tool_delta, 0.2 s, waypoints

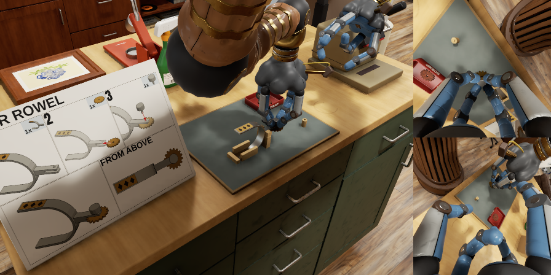R 367 498 989, -54 70 -47, -66 0 75, 65, tips 0 -42 179, 109 0 179, 0 42 179, 26 0 113. L 185 592 830, 0 100 0, 66 0 -75, 15, tips 0 17 179, 18 -1 178, -1 -17 179, -16 0 179. Camera 1572, 0 62 78, 100 0 0

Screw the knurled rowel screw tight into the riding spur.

R500500500500500501501t500500500i500500500m500500500r500500501 L500501499499500595485t500488494i484501491m501516491r516499491
